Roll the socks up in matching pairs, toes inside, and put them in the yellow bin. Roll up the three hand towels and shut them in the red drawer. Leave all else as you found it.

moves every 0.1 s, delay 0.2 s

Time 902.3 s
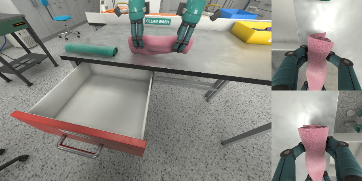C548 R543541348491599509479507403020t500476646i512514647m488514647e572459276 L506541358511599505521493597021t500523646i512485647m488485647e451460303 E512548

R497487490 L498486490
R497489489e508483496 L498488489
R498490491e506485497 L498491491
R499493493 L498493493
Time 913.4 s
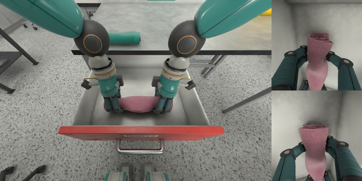C556 R522584287489597478500478402020t500477646i512514647m488513647e575470290 L483584289510597478500522598021t500523646i512485646m488485647e428473290 E500556

R500506487494500500500 L500506488494500500500e501508498
R500505489495500500500 L500505490495500500500e500508498
R500503493496500500500 L500503493496500499500e499506498
R500502496 L500502496e499503499
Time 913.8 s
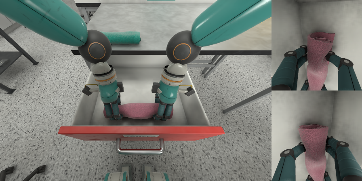C556 R522587282489595470499470405020t500477646i512514647m488513647e575475289 L483587284510595470501530595021t500523646i512485646m488485647e428477289 E500556

Le500501500
hold
hold
hold
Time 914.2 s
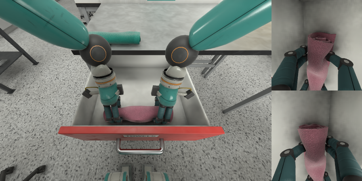C556 R522588279489593466500466406020t500477646i512514647m488513647e575477288 L483588281511593466501534594021t500523646i512485646m488485647e428479289 E500556

hold
R500500501t500499500i500502500m500502500 L500500501501500500500t500501500i500498500m500499500
R500500502501500500500t500491500i500513501m500513501 Lt500509500i500488501m500488501
R500499502502500500500t500483500i500524500m500525500 L500499502502500500500t500517500i500476501m500476501
R500499502502500500500t500481500i500526500m500527500 L499499502t500519500i500475500m500474500
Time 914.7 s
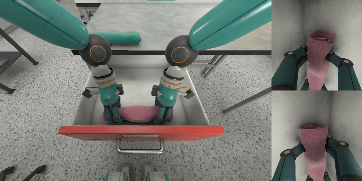C556 R522588279489594466500466406022t500476646i512515647m488515647e575477288 L483588281511594467501534594023t500524646i512484647m488485647e428479289 E500556

R501499502502500500500m500519499 L499499502502500501500m500481499
R500500502502500500500 L500500501502500501500
R500500502502500500500t500496499 L501499502502500500500
R500500502502500500500t500497500 L500499503502500500500
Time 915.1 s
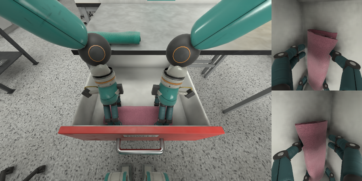C556 R522588280489594469499469405063t500459646i512539647m488539647e575476289 L483588282510594469500531595064t500542646i512461647m488461647e428477289 E500556

R500499503502500500500 L500499503502500500500
R500499503502500500500t500498500 L500500502
R500500502502500500500t500500499 L500500502502500500500
R500500502502500500500t500501500 L500500502502500500500
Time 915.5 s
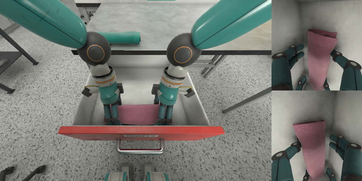C556 R522587281489595472499471404070t500455646i512543647m488543646e575474289 L483588283510595472500528596070t500544646i512457647m488457647e429476290 E500556

R500499502 L500499502502500500500
R500499502502500500500 L500500502502500500500
R500500502502500500500 L500500502502500500500
R500500502502500500500 L500500502
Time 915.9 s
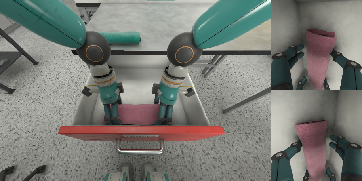C556 R522587283489596474499474403070t500455645i512543647m488543646e575473289 L483588284510596475500525597070t500544646i512457647m488457647e429475290 E500556

R500500503502500500500 L500500502502500500500
R499500502502500500500 L500500502
R500500501502500500500 L500500501502500500500
R500499500 L500499500502500500500
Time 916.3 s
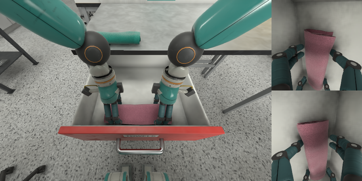C556 R522587283489597477499477403070t500456646i512543647m488543646e574472289 L483588285510597477500523597070t500544646i512457647m488457647e429474290 E500556

R500493500502500500500 L500492500502500500500
R500486501503500500500e497482503 L500486501503500500500
R500482503503500500500 L500483503503500500500
R500483503502500500500 L500483502502500500500
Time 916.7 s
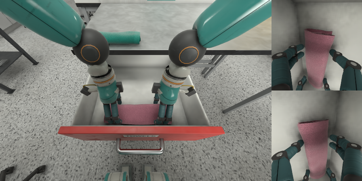C556 R522585284489597480499480402070t500456646i512543647m488543646e574470290 L483585286510598480500520598070t500544646i512457647m488457647e429472290 E500556

R500483503502500500500 L500483503502500500500
R500483504502500500500 L500483503502500500500
R500483504502500500500 L500483504502500500500e499483501
R499484504502500500500 L500484504e500484501
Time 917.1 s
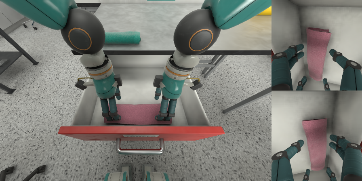C556 R522577285489598484499484401070t500456646i512543647m488543646e574462291 L483578287510598484500516599070t500544646i512457647m488457647e428465291 E500556

R500490503 L500490503501500500500e499491500
hold
hold
hold
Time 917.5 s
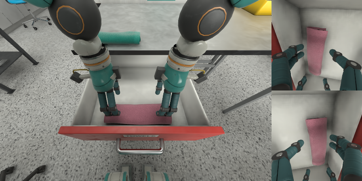C556 R522572287489598486499486401070t500456646i512543647m488543646e575457291 L483573288510599487500513599070t500544646i512457647m488457647e428459292 E500556

hold
hold
L501500500
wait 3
R499491504502500500500t500492500i500509500m500509500 L499491503501500500500t500509500i500491500m500491500
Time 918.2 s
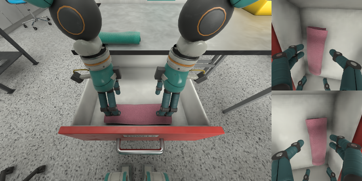C556 R522572287489598486499486401070t500456646i512543647m488543646e575457291 L484573288511599486500514599070t500544646i512457647m488457647e428459291 E500556

R498481509503500500500t500491500 L498481508503500500500
R496471515505500500500m500508500e499474499 L496471516505500500500
R494466519506500500500e497470498 L494466520506500500500
R491465523506500500500 L491465524506500500500
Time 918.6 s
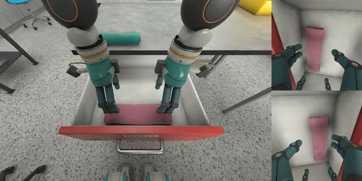C556 R522568289489599489499489401081t500450646i512548647m488548647e575453290 L483568290511599489500511599081t500550646i512452647m488451647e427456291 E500556

R489468526505500500500 L489468525506500500500e487474493
R486471527505500500500 L486472527505500500500e486478492
R483472529505500500500 L483472530504500500500e483482491
R479475531504500500500 L480474532504500500500e481486491
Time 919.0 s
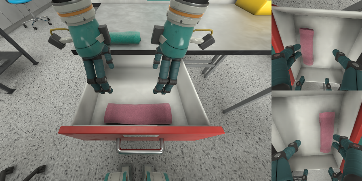C556 R518554298489599497499497400087t500447646i512551647m488551647e575442289 L480554300511599498500502600087t500553646i512449647m488449647e421444289 E500556

R478478533504500500500 L477479533504500500500e482491492
R478482533504500500500 L478483535504500500500
R479485534503500500500 L479486536504500500500
R481490535502500500500 L479491536503500500500
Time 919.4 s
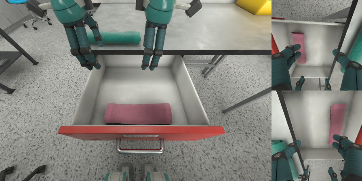C556 R510543312489599504500504400087t500447646i512551647m488552647e570438289 L471543314511599504500496600087t500553646i512449647m488448647e413437285 E500556

R482493536502500500500e479512503 L479493536502500500500
R481495538502500500500 L478494538502500500500
R482496537502500500500 L479495538502500500500e500509502
R486499531502501500500 L482499531e503509504
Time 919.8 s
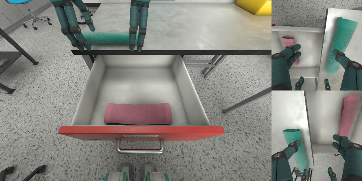C556 R500537330490599508500508400087t500447646i512551647m488552647e562442291 L461538332511599508501492600087t500553646i512449647m488448647e408439284 E500556

R490498523 L488499522502500501500
R495499512 L494499512
R498500504
L500500500500500500500
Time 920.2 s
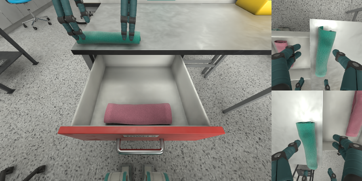C556 R495536341490599510499510400087t500447646i512551647m488552647e553449291 L454537343511599510501490600087t500553646i512449647m488448647e409443285 E500556

hold
hold
R500501505 L500502504
R499502509 L500503509
R498505513 L501506513
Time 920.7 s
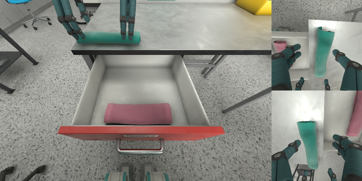C556 R494536343490599510499510401087t500447646i512551647m488552647e552450292 L454537344510599510501490599087t500553646i512449647m488448647e409443285 E500556

R498508516 L501508515
R498510514 L501510513
R499511511 L500511511
R500512507 L500512508
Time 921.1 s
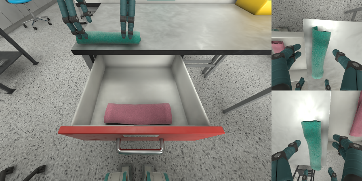C556 R493538348490599510499510401087t500447646i512551647m488552647e548456291 L454539349510599510501490599087t500553646i512449647m488448647e412448287 E500556

R500514505 L500514505500500500500
R500516504500500500500 L500515503499500500500
R499516502 L500516502
R500514500499500500500 L500513501
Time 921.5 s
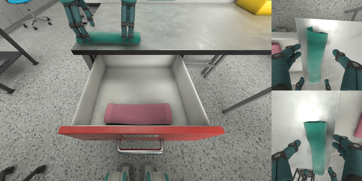C556 R493544352490599510499510401087t500447646i512551647m488552647e543463290 L454544353510599510501490599087t500553646i512449647m488448647e415454288 E500556

R500510500 L500509500500499500500e504504501
R500505500 L500505500e504501501
hold
hold
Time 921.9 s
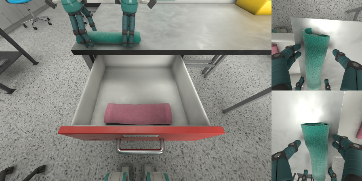C556 R493549352489599509499509400087t500447646i512551647m488552647e540469289 L454550353510599509500491600087t500553646i512449647m488448647e417458289 E500556

hold
Rt500507500i500497500m500496500 Lt500494500i500504500m500504500
R500500500t500515500i500489500m500488500 Lt500486500i500511500m500512500
Rt500513500m500488500 Li500511500
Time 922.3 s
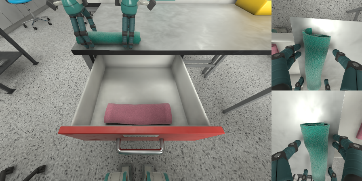C556 R493550352490599509500509400087t500447646i512551647m488552647e540469289 L454551353510599509500491600087t500553646i512449647m488448647e418458289 E500556

Ri500489500m500488500 Li500511500m500512500
Ri500489500m500488500 Li500512500m500512500
Rt500502500i500488500m500488500 Lt500498500i500512500m500512500
Rt500510500i500488500m500488500 Lt500491500i500512500m500512500
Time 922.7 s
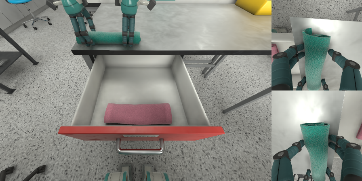C556 R493550352490599509499509400062t500460646i512540647m488539647e540469289 L454551354510599509500491600062t500540646i512461647m488461647e418458289 E500556

Rt500512500i500487500m500489500 Lt500488500i500512500m500511500
Rt500512500i500494500m500495500 Lt500488500i500506500m500505500
Rt500505500i500494500m500495500 Lt500494500i500505500m500505500
Rt500506500 Lt500494500
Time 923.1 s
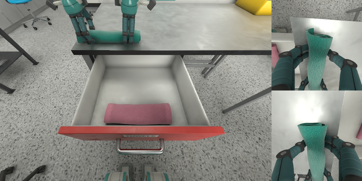C556 R493550352490599509499509400039t500469646i512526647m488526647e540469289 L454551354510599509500491600040t500531646i512474647m488474647e418458289 E500556

Rt500503499i500496499 Lt500496499i500504499m500504499
Rt500507498i500494498m500495499 Lt500493498i500507499m500506499
Rt500508498i500492498m500493499 Lt500491497i500508498m500507498
Rt500507498m500494498
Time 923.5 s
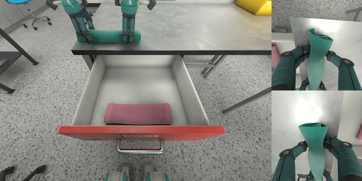C556 R493550352490599509499509400030t500475645i512522647m488523647e540469289 L454550354510599509500491600030t500525646i512478647m488478647e418458289 E500556

Rm500495499 Lt500496499m500504499
Rt500503500 Lt500499500i500502500m500502500
Rt500501500i500499500m500499500 Lt500501501i500500501m500501501
R500500499t500500501 Lm500500501
L500501500
R500501500i500499500m500500501
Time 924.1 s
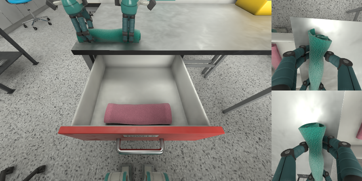C556 R493550352490599509499509400020t500480645i512517646m488517646e540469289 L454550354510599509500491600020t500520644i512483646m488482646e418458289 E500556

hold
Rt500500499 Lt500500501
Rt500501500i500499500
R500501499 L500501500
